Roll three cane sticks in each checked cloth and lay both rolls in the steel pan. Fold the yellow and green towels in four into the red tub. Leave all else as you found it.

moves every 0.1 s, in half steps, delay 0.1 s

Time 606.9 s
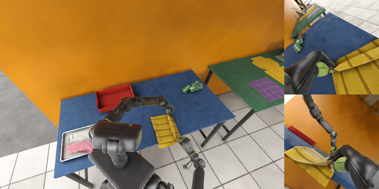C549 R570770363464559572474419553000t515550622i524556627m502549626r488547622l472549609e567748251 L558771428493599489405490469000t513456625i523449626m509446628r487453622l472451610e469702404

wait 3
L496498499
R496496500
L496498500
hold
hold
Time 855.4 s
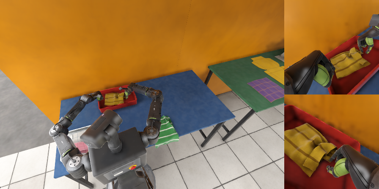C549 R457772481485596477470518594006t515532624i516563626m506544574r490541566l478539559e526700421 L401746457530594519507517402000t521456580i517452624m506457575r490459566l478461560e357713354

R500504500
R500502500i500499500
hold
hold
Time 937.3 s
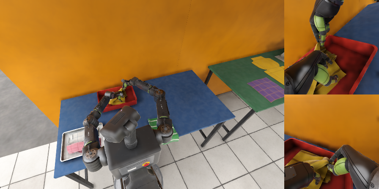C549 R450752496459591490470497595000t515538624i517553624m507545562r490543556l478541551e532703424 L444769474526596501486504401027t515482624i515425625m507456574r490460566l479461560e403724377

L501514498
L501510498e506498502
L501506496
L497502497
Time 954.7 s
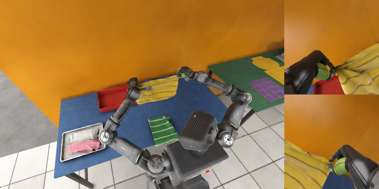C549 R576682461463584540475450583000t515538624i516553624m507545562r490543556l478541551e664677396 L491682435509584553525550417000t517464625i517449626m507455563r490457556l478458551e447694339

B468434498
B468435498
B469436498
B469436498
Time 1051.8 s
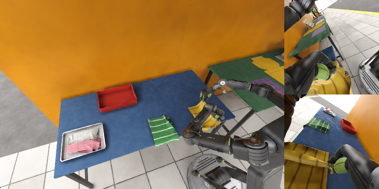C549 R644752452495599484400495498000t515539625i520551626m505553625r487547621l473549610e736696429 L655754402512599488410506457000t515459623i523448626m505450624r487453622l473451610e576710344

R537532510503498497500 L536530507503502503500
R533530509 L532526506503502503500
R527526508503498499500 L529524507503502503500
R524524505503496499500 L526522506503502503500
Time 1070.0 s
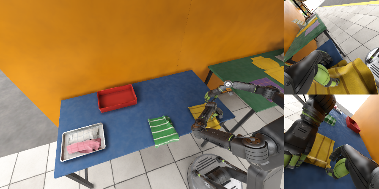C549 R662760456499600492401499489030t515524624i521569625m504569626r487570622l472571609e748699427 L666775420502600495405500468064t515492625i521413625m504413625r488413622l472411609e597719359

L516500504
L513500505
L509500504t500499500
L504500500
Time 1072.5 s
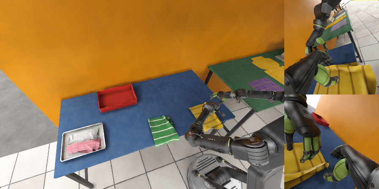C549 R670752450469595506418470550065t515507624i521587625m504587626r487588622l472589609e776701414 L655755423521598508432520429050t515486624i521421625m504421625r488420622l472418610e582719344

R504498491505516510500 L463490501504474491500
R504500489505516510500 L466494500504474491500
R505498487505516508500 L470494499509474493500
R503500486508514507500 L475496499515472495500
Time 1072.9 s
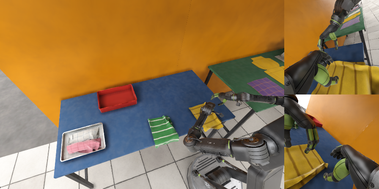C549 R671752448462592514429462559065t515507624i521587625m504587626r487588622l472589609e779710406 L646753424525595516452527417050t515486624i521421625m504421625r488420622l472418610e579722333

R503500486508514507500 L475496499517472496500
R503500486507514509500 L475496497517472496500
R503500486509514510500e501532470 L475496499517472496500
R503500486510514508500e500532468 L475498499514470497500
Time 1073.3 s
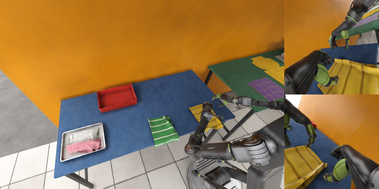C549 R671752446459589522437455563065t515507624i521587625m504587626r487588622l472589609e780716401 L641753424523592531468537413050t515486624i521421625m504421625r488420622l472418610e581727325

R503500486508514507500 L477498499514470497500
R503500486508512507500 L477496499517472496500
R501500486510512508500 L477498499517472496500
R501500486509514510500 L478498500516470498500
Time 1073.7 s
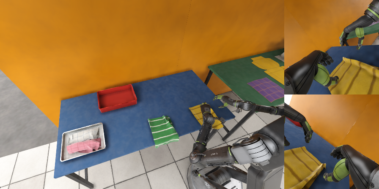C549 R671752443456584533448446566065t515507624i521587625m504587626r487588622l472589609e779725391 L635753425517586547491549413050t515486624i521421625m504421625r488420622l472418610e592738313

R501500486507514509500 L478498500516470498500
R502500484508514507500 L478498500516470498500e571534467
R501500486508514507500 L478498500516470498500e578532470
R499500485508514507500 L478498502516470498500
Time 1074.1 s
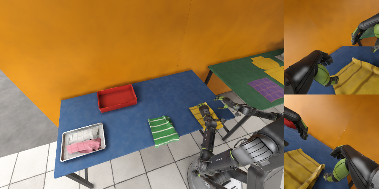C549 R672752441454579541457440567065t515507624i521587625m504587626r487588622l472589609e777731383 L630753425508581558509558419050t515486624i521421625m504421625r488420622l472418610e603744307

R500500483510514508500 L478498500516470498500
R500500483507512509500 L481500499516474498500e588518483
R500500489504508506500 L487500499510484497500e550508492
Le518502498
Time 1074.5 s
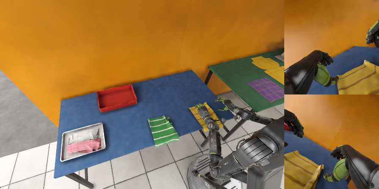C549 R672752438454573551469433568065t515507624i521587625m504587626r487588622l472589609e773738371 L625753426496573569528567431050t515486624i521421625m504421625r488420622l472418610e624750302

hold
R498500499
L501498498
hold
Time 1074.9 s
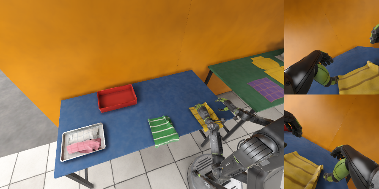C549 R672752438454572552470433567065t515507624i521587625m504587626r487588622l472589609e773738371 L625753426495572569529567431050t515486624i521421625m504421625r488420622l472418610e625750302

hold
L501496498
hold
hold
hold
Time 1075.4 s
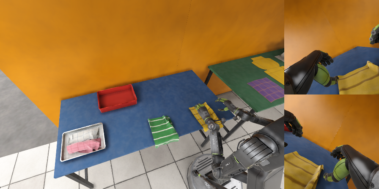C549 R672752438454572552470433567065t515507624i521587625m504587626r487588622l472589609e773738371 L625752426495572569528567431050t515486624i521421625m504421625r488420622l472418610e625750302

B497501499
B487502495
B473504491
B459507487
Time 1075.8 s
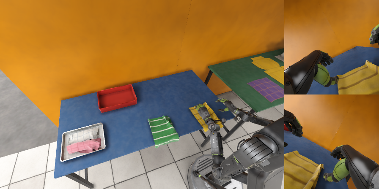C549 R674753434455573552470433568065t515507624i521587625m504587626r487588622l472589609e775738364 L627753423497573568528567431050t515486624i521421625m504421625r488420622l472418610e626750298

B450509483
B444510481
B443510481
B446509482
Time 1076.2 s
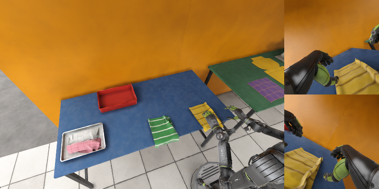C549 R685752412457572554474433569065t515507624i521587625m504587626r487588622l472589609e781738344 L638752403499572569524567430050t515486624i521421625m504421625r488420622l472418610e630750283

L498502506 B454508484
B464506487
B477504492
B491502497
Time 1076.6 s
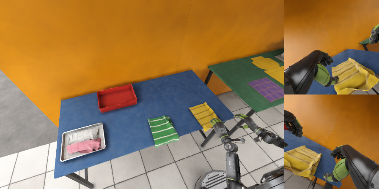C549 R694752394460572556477432570065t515507624i521587625m504587626r487588622l472589609e787738319 L646752387503572569521567429050t515486624i521421625m504421625r488420622l472418610e633750266

hold
hold
hold
hold
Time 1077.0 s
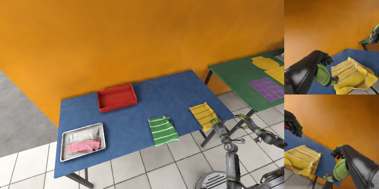C549 R694753395460573556477433570065t515507624i521587625m504587626r487588622l472589609e787739317 L646753388503573569521567429050t515486624i521421625m504421625r488420622l472418610e633750265

hold
hold
hold
hold
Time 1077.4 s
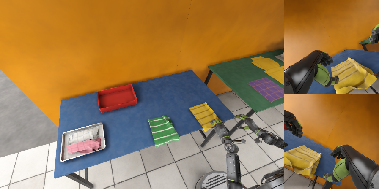C549 R694752393460572556477433570065t515507624i521587625m504587626r487588622l472589609e788738316 L646752387503572569521567429050t515486624i521421625m504421625r488420622l472418610e633750264

hold
hold
R499496497e502506505 Le497508503
Re503510508 L499496497e494514504
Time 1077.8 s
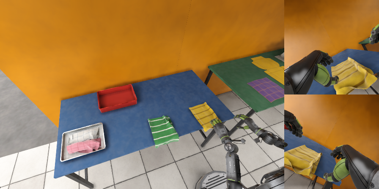C549 R694752394460572556477433570065t515507624i521587625m504587626r487588622l472589609e788739317 L646752387503572569521567429050t515486624i521421625m504421625r488420622l472418610e633750264

Re505514510 Le492518505
Re504518512 Le490522509
Re505522515 Le489528511
R500496500e504526517 Le489530513
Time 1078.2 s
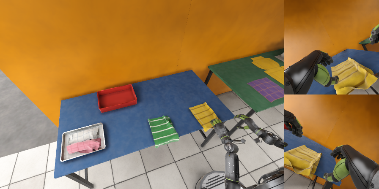C549 R694752394460572556477433570065t515507624i521587625m504587626r487588622l472589609e788741318 L646752387503572569521567429050t515486624i521421625m504421625r488420622l472418610e631754265

Re504528519 Le488534515
Re503530520 Le487536516
Re503532520 Le488538519
Re502532522 L499496497e490538520
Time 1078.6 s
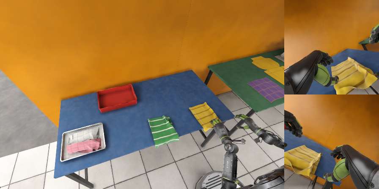C549 R694752394460572556477433570065t515507624i521587625m504587626r487588622l472589609e789748322 L646752387503572569521567429050t515486624i521421625m504421625r488420622l472418610e629761268

Re499532523 Le490538520
R499496497e499534523 Le491538522
Re498534523 Le492538525
Re497534525 Le492538525
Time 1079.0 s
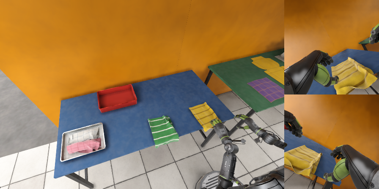C549 R694752394460572556477433570065t515507624i521587625m504587626r487588622l472589609e789755327 L646752387503572569521567429050t515486624i521421625m504421625r488420622l472418610e627769273

Re495534524 Le494538528
Re494534526 L498500499e495538528
Re492534527 Le495536530
R498498499e492530525 Le495532528
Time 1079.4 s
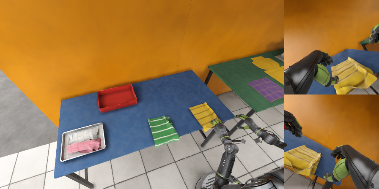C549 R694752394460573556477433570065t515507624i521587625m504587626r487588622l472589609e788762332 L646752387503572569521567429050t515486624i521421625m504421625r488420622l472418610e626777279

Re493524519 L501498498e498526523
Re494518515 Le500520517
Re496514511 Le499514513
L498500499
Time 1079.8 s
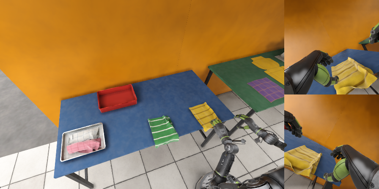C549 R694752394460573556477433570065t515507624i521587625m504587626r487588622l472589609e786768338 L647752387503572569521567429050t515486624i521421625m504421625r488420622l472418610e625784285

Re499506504 L498500499e499506504
Le499504504
hold
hold
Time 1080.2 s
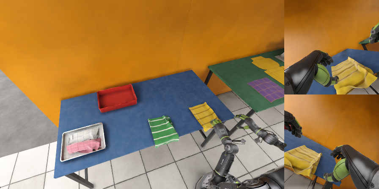C549 R694752394460572556477433570065t515507624i521587625m504587626r487588622l472589609e786769338 L646752387503572569521567429050t515486624i521421625m504421625r488420622l472418610e625785286

hold
R473500524497490497500 L500502500497500501500t500507500i500492500m500492500r500493500l501495500
R446500550493480491500 L500502500496500500500e486494509
R436498559492476488500 L499504502494500500500e478492513
R438498555491476490500 L497506501494500500500t500503500l500497499e479492511
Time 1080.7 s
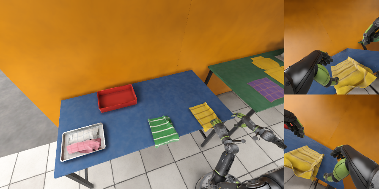C549 R688752399459575552470435570065t515507624i521587625m504587626r487588622l472589609e783767345 L647752387503573568521566428060t515490624i521415625m504415625r488415622l473414610e624784286

R440498550491476490500 L498506499495498502500r500499500e488494508
R442498548491476490500 L500506500495498502500
R446498545491476490500 L502506501494500500500
R445500541491476490500 L502506501494500500500
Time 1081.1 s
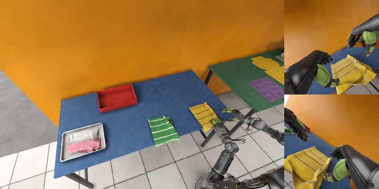C549 R675753410458582539453444568065t515507624i521587625m504587626r487588622l472589609e775759358 L646754387501576564521563425065t515493624i521413625m504413625r487413622l473411609e621783289

R447500537493476491500 L500508500495500502500
R450502534493478491500 L500510500495500502500
R452502529492478488500 L500508500496500500500
R454502525492476488500 L502508501496500500500
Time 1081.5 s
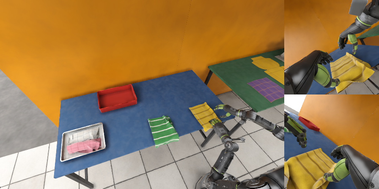C549 R664754419459587526437452562065t515507624i521587625m504587626r487588622l472589609e767750368 L646756388500579561520560422065t515493624i521413625m504413625r487413622l473411609e621783290

R458502520493476491500 L499510502494498500500
R459504516493480491500 L499510502493498502500
R460506510496488494500 L501512503493498502500e496496511
R459510506 L503514503492496499500e492494514
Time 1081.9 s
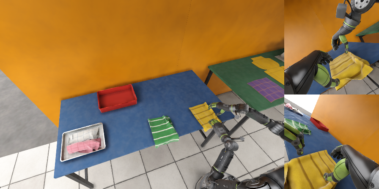C549 R654756424463592512423463552065t515507624i521587625m504587626r487588622l472589609e755742375 L647759389499582557521555419065t515493624i521413625m504413625r487413622l473411609e621782292

R460518504 L503516503490494498500e493492517
R462520504 L504518506489494500500e495492517
R464522503 L504518506489494500500e493492517
R469524503 L504518506490496498500e493492517
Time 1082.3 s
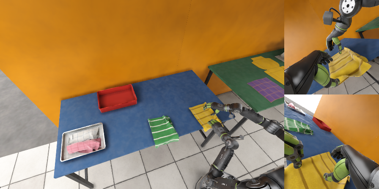C549 R645760425463592512423463551065t515507624i521587625m504587626r487588622l472589609e747743375 L647764390498586550525549417065t515493624i521413625m504413625r487413622l473411609e620781295

R477524499 L503516503490496498500e493492517
R484522498 L502518501490494498500e494492515
R489518500 L500514500494496500500
R496516500 L500512500
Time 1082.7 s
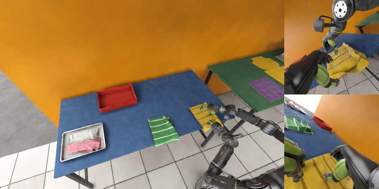C549 R641765426463592512423463551065t515507624i521587625m504587626r487588622l472589609e743744374 L647767390497590544528543414065t515493624i521413625m504413625r487413622l473411609e619779298

R498514499 L503514499
R498514499 L503512499
R498514499 L501510498
R500512500 L501508498
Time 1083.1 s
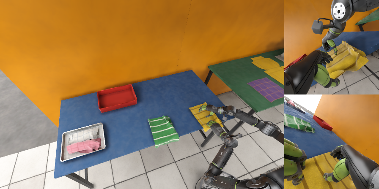C549 R640768426463592512423462551065t515507624i521587625m504587626r487588622l472589609e742745374 L647771391497590543529542414065t515493624i521413625m504413625r487413622l473411609e619780296

L501504498
hold
hold
hold
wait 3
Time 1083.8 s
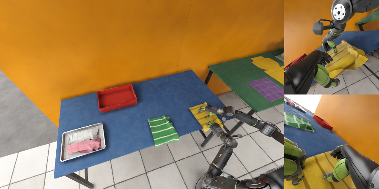C549 R639770426463592512423462551065t515507624i521587625m504587626r487588622l472589609e742746373 L647772390497590543529542414065t515493624i521413625m504413625r487413622l473411609e619780295

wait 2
R501500498
R501502498
R501502498
R501502498
R501502498
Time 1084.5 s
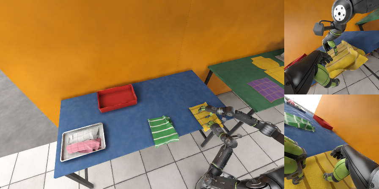C549 R640771426463592512423462551065t515507624i521587625m504587626r487588622l472589609e742746373 L647772390497590543529542414065t515493624i521413625m504413625r487413622l473411609e619780295

R501502498
R501502498
hold
hold
R501502498 L500500500
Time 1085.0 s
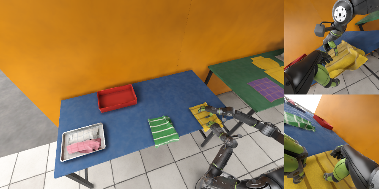C549 R640772426463592512423462551064t515507624i521587625m504587626r487588622l472589609e742747373 L647772390497590543529542414065t515493624i521413625m504413625r487413622l473411609e619780295

L500504500
Rt500499500 L501508498
L501510496
L500510496
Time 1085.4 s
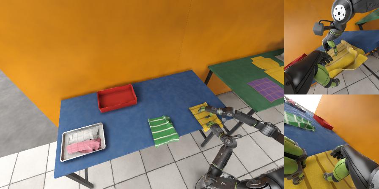C549 R640772426463592512423463551064t515507624i521587625m504587626r487588622l472589609e742747373 L647774390497590543529542414065t515493624i521413625m504413625r487413622l473411609e619781294

L501510498
L501510498
Rt500498500 L501508496
L501508496
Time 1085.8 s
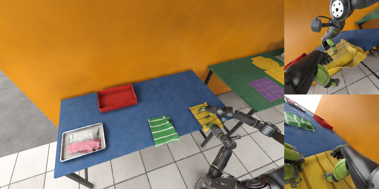C549 R640772426463592512423463551064t515507624i521587625m504587626r487588622l472589609e742747373 L647776390497590543529542414065t515493624i521413625m504413625r487413622l473411609e619781293

L502508494
L501508492504500501500
L501508492
L503508493504500501500
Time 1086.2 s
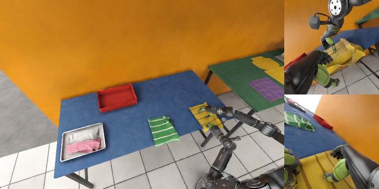C549 R640772426463592512423463551064t515507624i521587625m504587626r487588622l472589609e742747373 L648778389496589545528544415065t515493624i521413625m504413625r487413622l473411609e619782291

L503508493504500501500
L504506491504500501500
Rt500498500 L504506491504500501500
L504506491504500500500
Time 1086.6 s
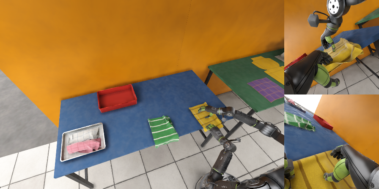C549 R640772426463592512423463551064t515507624i521587625m504587626r487588622l472589609e742747373 L648780388495588547528546416065t515493624i521413625m504413625r487413622l473411609e619783287

L504508491504500500500
L504508491504500501500
Rt500497500 L504506491
L504506491504500501500
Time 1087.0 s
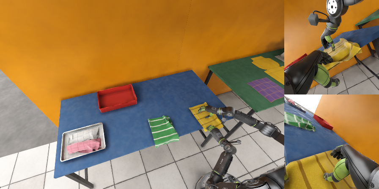C549 R640772426463592512423463551064t515507624i521587625m504587626r487588622l472589609e742747373 L649782386495587549528549417065t515493624i521413625m504413625r487413622l473411609e619784284

L504506491
L504506491504500501500
L504506489
L504506489504500501500
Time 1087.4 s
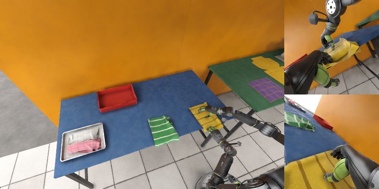C549 R639772426463592512423463551065t515507624i521587625m504587626r487588622l472589609e742747373 L650784384494586551527551418065t515493624i521413625m504413625r487413622l473411609e620784280

L504504491
L502504490502500501500
L502506488502500501500
L504506489504500501500
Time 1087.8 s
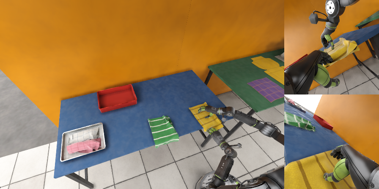C549 R639772426463592512423463551065t515507624i521587625m504587626r487588622l472589609e742747373 L650785382493585553527552419065t515493624i521413625m504413625r487413622l473411609e620785277

L504504491
L504506491502500501500
L504506491504500501500e494498489
L504506489e494498489
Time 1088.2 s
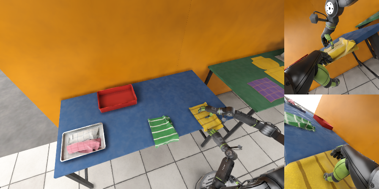C549 R639772426463592512423463551065t515507624i521587625m504587626r487588622l472589609e742747373 L651787380493583555526554420065t515493624i521413625m504413625r487413622l473411609e620785274

L502504488502500501500e499500487
Rt501497500 L504504489503500499500
Rt501497501 L504504491
L504504491502500501500
